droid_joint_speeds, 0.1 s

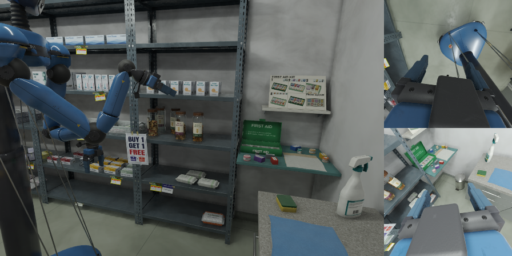R joints -12 40 119 -1 -96 0, 675 -88 522, 86 18 -47, 20 -98 0, 94. L joints -32 -25 128 0 -104 -1, 249 110 72, 0 0 -100, -53 -85 0, 94. Torso joints 787. Base. Camera 583 -1142 594, 18 96 -23, 98 -19 2

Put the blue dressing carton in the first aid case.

[0.00, 0.00, 0.00, 0.00, 0.00, 0.00, 0.00, 0.00, 0.00, 0.00, 0.00, 0.00, 0.00, 0.00, 0.000, 0.180, 0.000, 0.09]
